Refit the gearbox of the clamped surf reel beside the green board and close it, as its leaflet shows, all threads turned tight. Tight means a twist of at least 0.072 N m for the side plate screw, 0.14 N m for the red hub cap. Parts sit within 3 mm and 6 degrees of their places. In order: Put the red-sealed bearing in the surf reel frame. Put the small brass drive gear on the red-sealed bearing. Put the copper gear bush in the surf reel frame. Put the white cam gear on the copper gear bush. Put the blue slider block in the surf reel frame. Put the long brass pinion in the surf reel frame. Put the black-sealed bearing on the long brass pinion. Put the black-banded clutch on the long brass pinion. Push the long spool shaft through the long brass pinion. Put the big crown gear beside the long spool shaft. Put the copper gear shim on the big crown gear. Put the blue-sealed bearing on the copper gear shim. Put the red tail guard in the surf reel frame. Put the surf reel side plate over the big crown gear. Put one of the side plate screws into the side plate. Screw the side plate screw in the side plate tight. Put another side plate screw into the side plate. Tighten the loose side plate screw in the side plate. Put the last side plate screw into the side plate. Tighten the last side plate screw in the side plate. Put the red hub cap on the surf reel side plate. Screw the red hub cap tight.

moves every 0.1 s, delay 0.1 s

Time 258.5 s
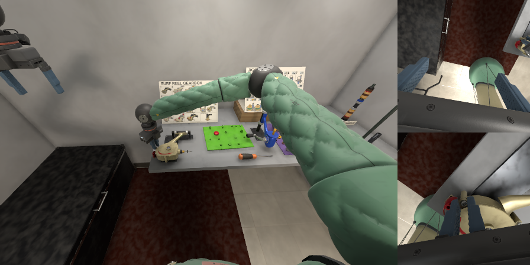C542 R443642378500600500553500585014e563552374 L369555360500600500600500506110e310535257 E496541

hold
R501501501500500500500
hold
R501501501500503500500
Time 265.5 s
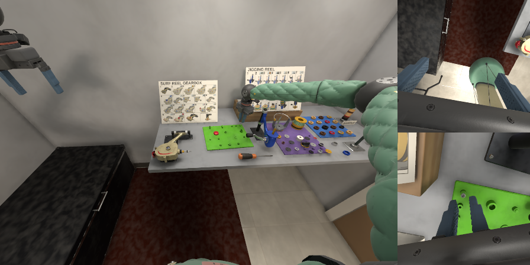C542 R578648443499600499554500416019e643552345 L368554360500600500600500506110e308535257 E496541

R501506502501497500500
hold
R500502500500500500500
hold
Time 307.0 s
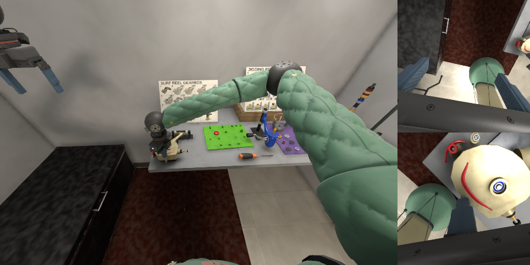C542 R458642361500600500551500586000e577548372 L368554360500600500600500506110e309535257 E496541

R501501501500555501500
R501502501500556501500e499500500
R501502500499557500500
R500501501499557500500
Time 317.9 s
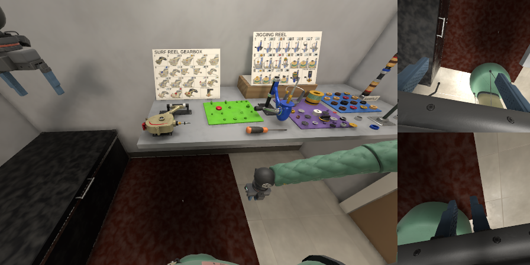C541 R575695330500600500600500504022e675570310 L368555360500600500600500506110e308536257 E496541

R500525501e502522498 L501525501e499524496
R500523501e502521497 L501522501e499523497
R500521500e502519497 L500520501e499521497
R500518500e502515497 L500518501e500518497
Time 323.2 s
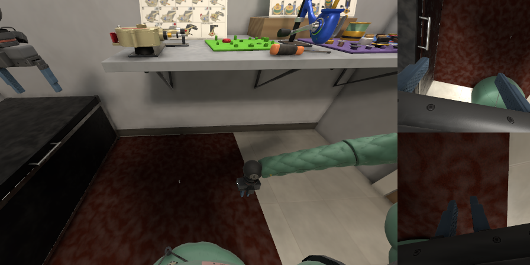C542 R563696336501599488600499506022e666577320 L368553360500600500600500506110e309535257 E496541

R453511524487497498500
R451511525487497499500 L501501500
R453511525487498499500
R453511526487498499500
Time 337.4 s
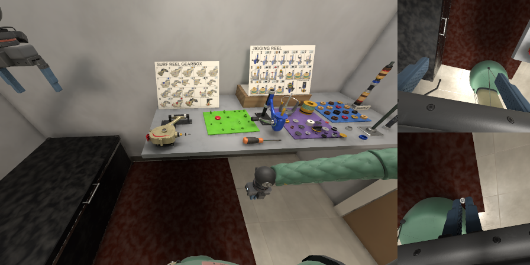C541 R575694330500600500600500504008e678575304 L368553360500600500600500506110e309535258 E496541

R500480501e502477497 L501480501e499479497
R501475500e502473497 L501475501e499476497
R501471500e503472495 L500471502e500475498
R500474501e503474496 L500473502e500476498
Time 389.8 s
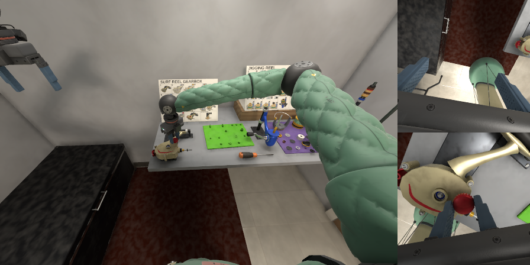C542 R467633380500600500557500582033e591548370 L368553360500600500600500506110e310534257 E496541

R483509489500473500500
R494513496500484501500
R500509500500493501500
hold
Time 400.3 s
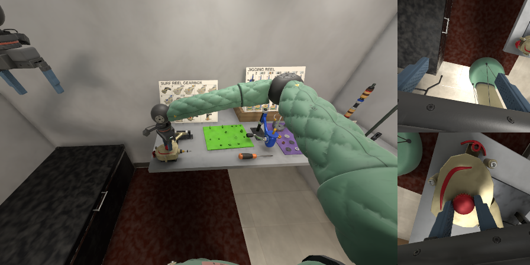C542 R461641375500600500444500583034e583558372 L368555360500600500600500506110e309535257 E496541

R501501501500494500508
R501501501500459500500
R501501501500445500500
R501501501500444500500e498495500
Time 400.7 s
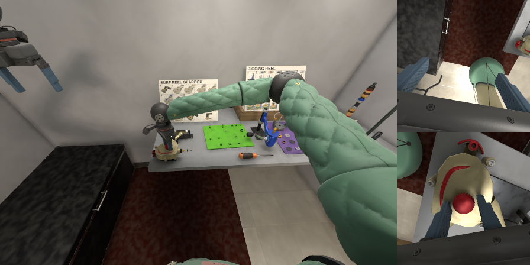C542 R461640375500600500432500574042e583557372 L368553360500600500600500506110e310535257 E496541

R500501501500442500500
R500502501499442500500
R501501501500444500500e498495501
R501502501500443500500
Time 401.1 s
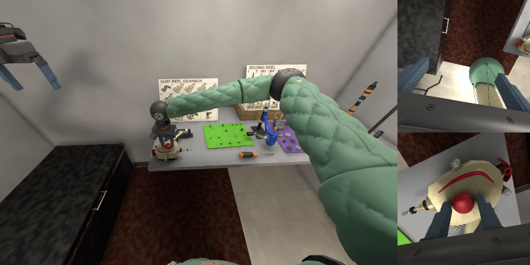C542 R461638375500600500400500502042e583554372 L368552360500600500600500506110e310534257 E496541

R501501501500442500500
R501504500499443500500
R501501501500444501500e498496500
R501501501500444501500
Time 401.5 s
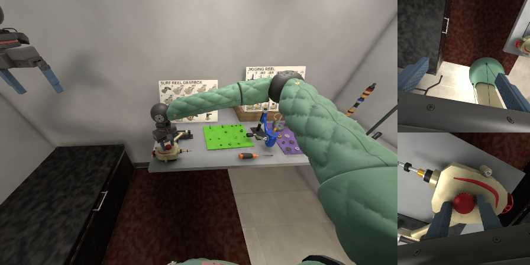C542 R461641375500600500431500428042e582556372 L368554360500600500600500506110e309535257 E496541

R501501501500444500500
R501502501500443500500
R500502501500443500500
R501502501500443500500e498496500
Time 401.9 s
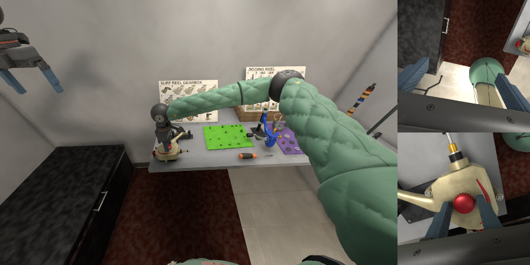C542 R461641375500600500504500400042e582556372 L368554360500600500600500506110e309535257 E496541

R501501501500444500500
R501501501499444500500
R501500501499444500500e498496500
R501502501500442500500
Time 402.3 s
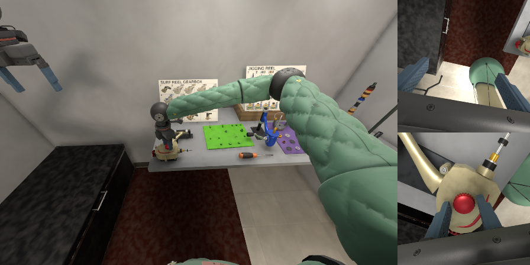C542 R461639375500600500575500433042e582554372 L368553360500600500600500506110e310534257 E496541

R501502501500442500500
R500501501500443500500e498497501
R501502501500443500500 Le499500497
R501501501500443501500e498496500
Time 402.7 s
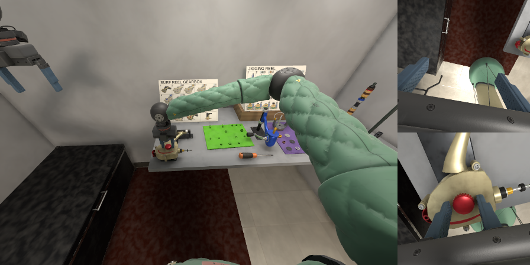C542 R461641375500600500600500509042e582555372 L368554360500600500600500506110e310536257 E496541

R501504500499444500500
R500499502500443500500
R501502501500444500500
R501501501500445500500e499495500
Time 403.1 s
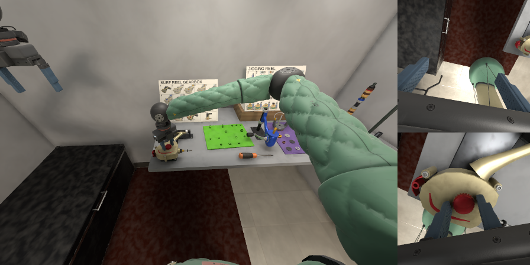C542 R461640375500600500562500578042e582553372 L368553360500600500600500506110e310535257 E496541

R501501501500461500500
R500501501500483500500
hold
hold
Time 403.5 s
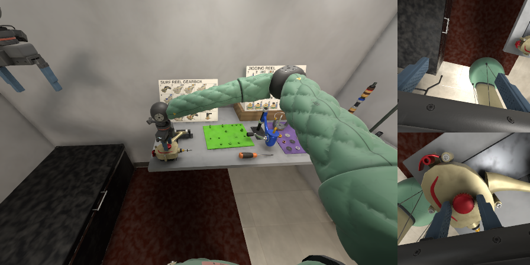C542 R461639375500600500522500598042e582552372 L368553360500600500600500506110e310535257 E496541

R501502501500522500460
R501502501500545500460
R501502501500556500460
R501502501500557500490e500497500
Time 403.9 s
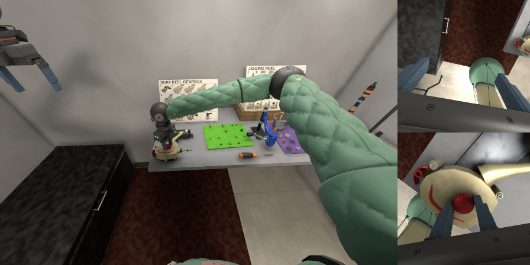C542 R461639375500600500559500581034e582553372 L368553360500600500600500506110e310535257 E496541

R501502501500556500490
R501502501500557500490
R501502501500556501500
R501502501500557500500
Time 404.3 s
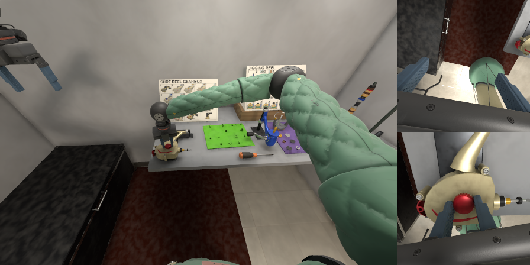C542 R461639375500600500599500513033e582552372 L368552360500600500600500506110e310534257 E496541

R501502501500557500500e498498501
R501502501500558500500
R501502501500557500500
R501502501500557500500e498500500
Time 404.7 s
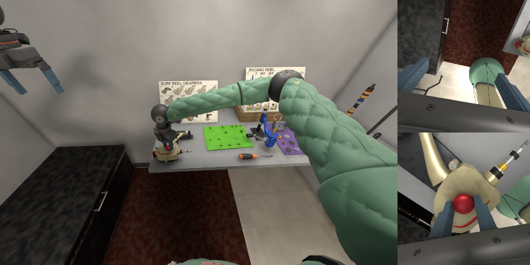C542 R461642375500600500578500437033e582556372 L368555360500600500600500506110e309535257 E496541

R501502501500556500500
R501502501500556500500
R501502501500556500500
R501502501500557500500e498497500
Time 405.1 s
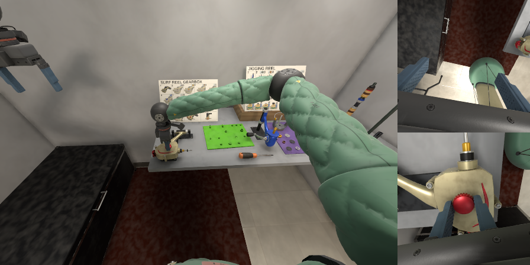C542 R461640375500600500509500400033e583555372 L368553360500600500600500506110e310535257 E496541

R501502501500557500500
R501502501500558500500
R501502501500557500500
R501502501500557500500
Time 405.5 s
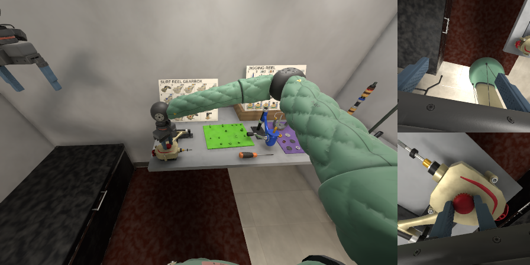C542 R461639375500600500433500426033e583554372 L368552360500600500600500506110e310534257 E496541

R501502501500556500500e498498501
R501502501500557500500
R501502501500556500500
R501502501499557500500e498500500
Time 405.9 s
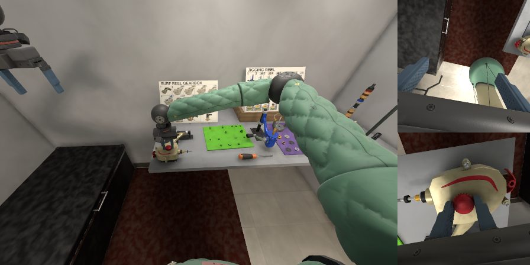C542 R461642375500600500400500496033e583557372 L368555360500600500600500506110e309535257 E496541

R501502501499557500500
R501502501500557500500
R501502501500556500500
R501502501500557500500
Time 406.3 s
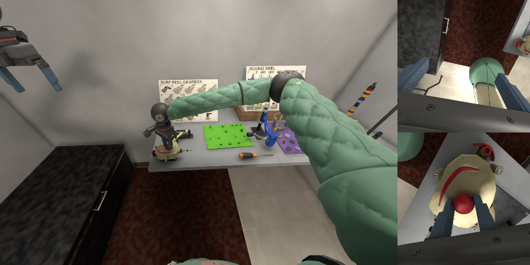C542 R461640375500600500429500570033e583556372 L368553360500600500600500506110e310535257 E496541

R501502501500536500510
R501502501500493500509e497497501
R501502501500457500500
R501501501500444500500
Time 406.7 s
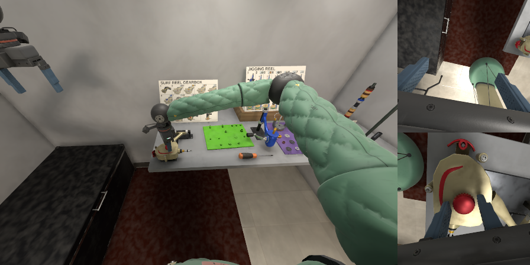C542 R461641375500600500447500585043e583559372 L368554360500600500600500506110e309536257 E496541

R501502501500440500500
R500500502500441500500e497494500
R500501501500442500500
R501502500500441500500
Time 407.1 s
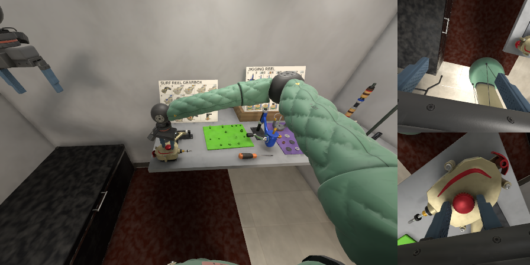C542 R461640376500600500401500517042e583555372 L368553360500600500600500506110e309534257 E496541

R501500501500442500500e498494501
R501502501500440500500
R500502501500440500500
R501504500499441500500
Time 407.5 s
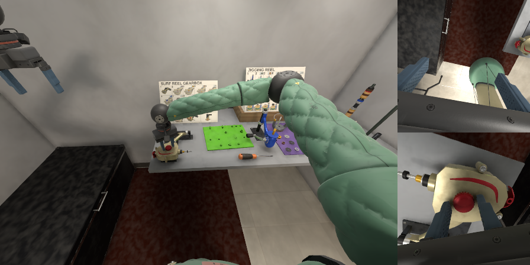C542 R460642375500600500422500438042e582556372 L368555360500600500600500506110e309535257 E496541

R501501502499442500500
R501501501500442500500e500495500
R501502501500441501500
R501501500500441500500
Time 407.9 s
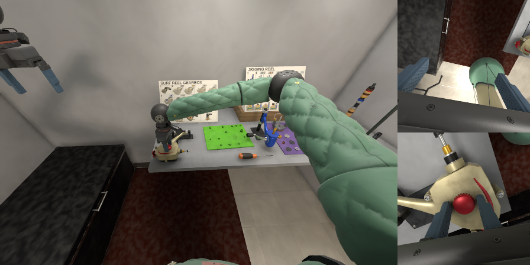C542 R461641375500600500493500400042e582555372 L368554360500600500600500506110e309534257 E496541

R501500501500441500500e498495500
R501502501500441500500
R501502502500441500500
R500501502500441500500e499495500
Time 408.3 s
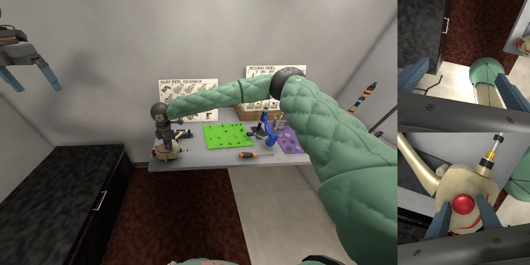C542 R461640375500600500570500429042e582553372 L368552360500600500600500506110e310535257 E496541

R501501501499442500500 Le499499496
R501501501499453500500
R500501501500473500500
hold
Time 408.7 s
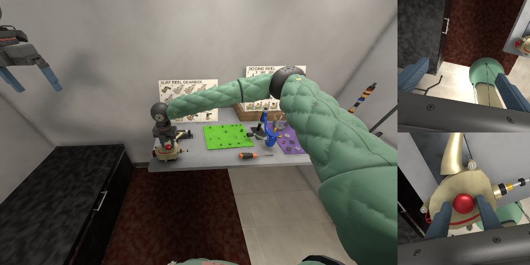C542 R461640375500600500600500493042e582553372 L368553360500600500600500506110e310534257 E496541

hold
R501501501
R501501501500500500494
hold
R501502501499500501494
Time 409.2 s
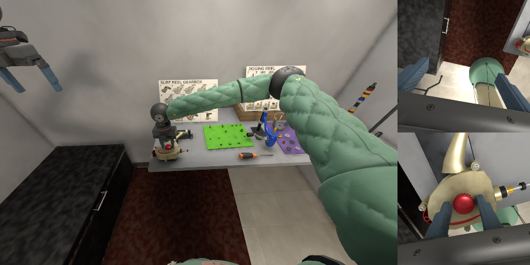C542 R461640375500600500600500496037e582553372 L368553360500600500600500506110e310535257 E496541

hold
R501502501500500500494
hold
R501502501500510500500
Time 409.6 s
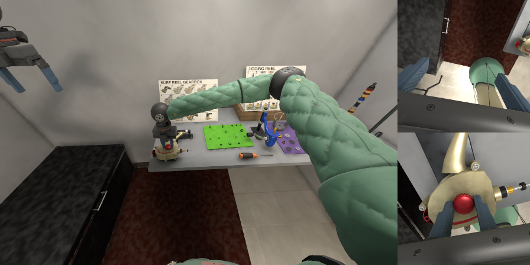C542 R461640375500600500600500496034e582553372 L368553360500600500600500506110e309535257 E496541

R501502500500532500500
R501502500500550500500
R501502500500557500500
R501502501499558500500
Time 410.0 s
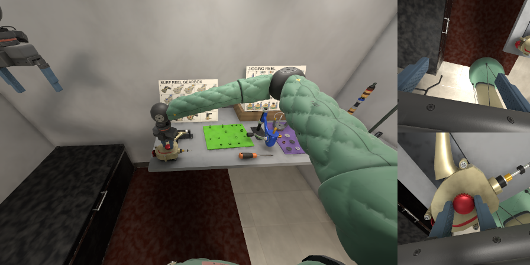C542 R461640375500600500591500458034e582553372 L368553360500600500600500506110e310535257 E496541

R501502501499559500500e500498500
R501502501500557500500
R501502501500557500500
R501502501500557500500
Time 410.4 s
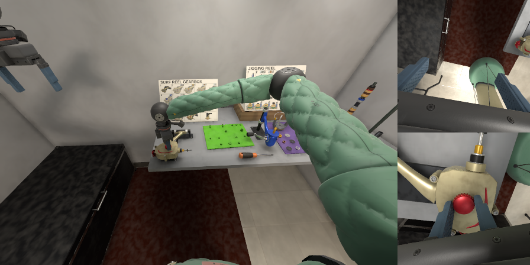C542 R461639375500600500531500405034e582553372 L368553360500600500600500506110e310534257 E496541

R501501501500558500500
R501501501500558500500
R501501501500557500500e499499500
R501501501500558500500
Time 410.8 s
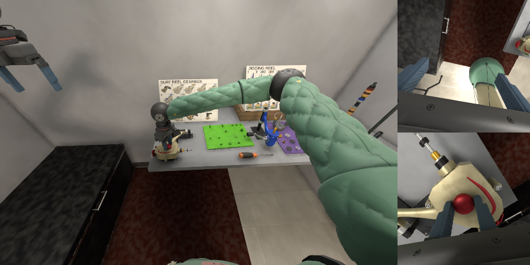C542 R461639375500600500452500412034e583555372 L368553360500600500600500506110e310534257 E496541

R500501501500558500500
R500502502500559500500e497498501
R501502501499559500500 Le498500495
R501502501499559500500e498498500
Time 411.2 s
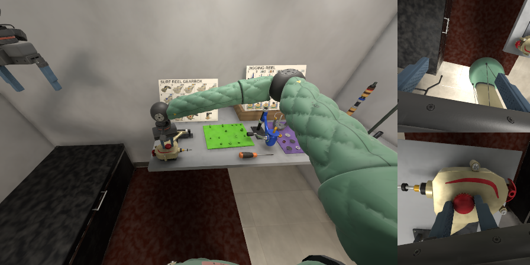C542 R461640375500600500403500474035e583555372 L368553360500600500600500506110e310534257 E496541

R501502500499558500504 Le499507497
R501502501500559500500
R501501501500559500500
R501502501500548500510
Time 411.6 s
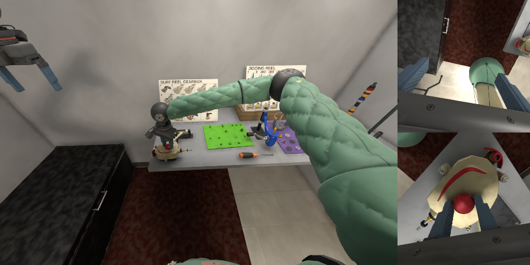C542 R461640375500600500416500554036e583555372 L368553360500600500600500506110e310535257 E496541

R501502501500526500509
R501501501500508500500
hold
hold
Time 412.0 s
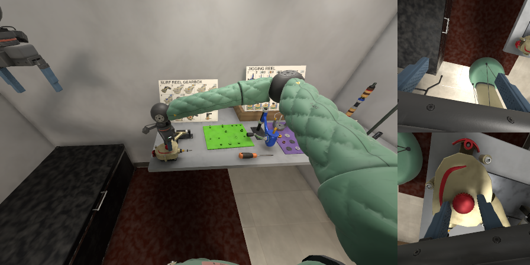C542 R461640375500600500447500585044e583556372 L368553360500600500600500506110e309535257 E496541

R500502500
hold
hold
hold
R501492501
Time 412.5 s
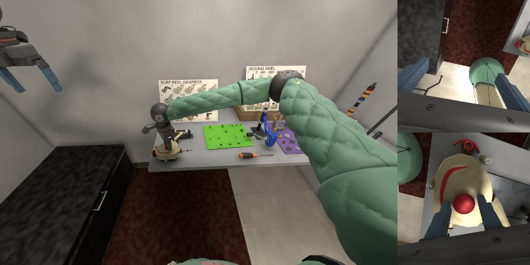C542 R461640375500600500446500584044e583556372 L368553360500600500600500506110e309535257 E496541

R501481501
R502468499
R503461495
R505456487
